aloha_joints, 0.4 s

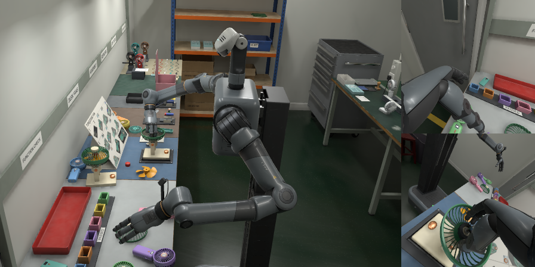R joints 32 72 -58 47 -50 86 46, 462 -483 145, 1 1 -100, -18 98 1, 50, tips 17 14 124, 27 80 125, 6 80 125, -13 40 66. L joints -42 30 31 122 -119 43 -145, 395 404 233, 45 -46 -76, -71 -70 1, 96, tips 17 13 122, 29 -106 123, 6 -107 125, -18 -107 121. Torso joints 779. Base. Camera 143 1462 1128, 2 -90 -44, -100 -5 4
[-0.734, 0.526, 0.536, 2.131, -2.080, 0.754, -2.528, 1.00, 0.017, 0.013, 0.122, 0.029, -0.106, 0.123, 0.006, -0.107, 0.125, -0.018, -0.107, 0.121, 0.567, 1.254, -1.016, 0.812, -0.880, 1.496, 0.805, 0.52, 0.017, 0.014, 0.124, 0.027, 0.080, 0.125, 0.006, 0.080, 0.125, -0.013, 0.040, 0.066, 0.779, 0.000, 0.000, 0.000]

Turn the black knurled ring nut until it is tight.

[-0.737, 0.524, 0.536, 2.134, -2.080, 0.754, -2.528, 1.00, 0.017, 0.013, 0.122, 0.029, -0.106, 0.124, 0.006, -0.107, 0.125, -0.018, -0.107, 0.121, 0.761, 1.138, -1.156, 0.642, -1.114, 1.724, 0.409, 0.52, 0.017, 0.013, 0.124, 0.027, 0.081, 0.125, 0.006, 0.081, 0.125, -0.013, 0.040, 0.066, 0.779, 0.000, 0.000, 0.000]
